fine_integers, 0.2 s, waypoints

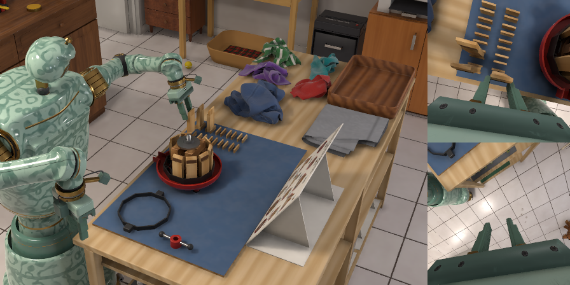R 536 -370 293, 0 1 -100, 95 -30 0, 34. L 359 487 111, 30 1 -95, 2 -100 -1, 36. Base. Camera 1311 -1154 1297, -37 73 -57, 89 46 1
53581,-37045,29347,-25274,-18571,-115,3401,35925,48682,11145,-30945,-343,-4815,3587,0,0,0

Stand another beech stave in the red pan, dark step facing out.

53584,-37102,29321,-25276,-18561,-91,3401,36293,44013,16514,-30631,-2534,-4764,2610,-10,-44,1
